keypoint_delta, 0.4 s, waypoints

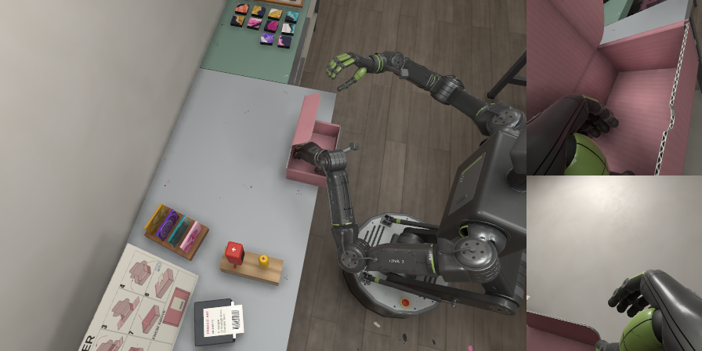R 228 896 756, -76 37 -54, -51 -85 14, 45, tips 15 17 124, 21 77 126, 4 77 125, -13 78 121, -28 79 110. L 163 1151 597, -2 100 0, 51 1 -86, 60, tips 15 -10 124, 21 -84 125, 4 -85 125, -13 -85 122, -28 -87 109. Base. Camera 2025, -1 90 43, 100 1 0

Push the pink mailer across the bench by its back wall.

R502499500502505499498497500t500499500i500500500m500500500r500500500l500500500 L515495532508507538443488481t500501500i500499500m500500501r500501500l500500500 B500500500
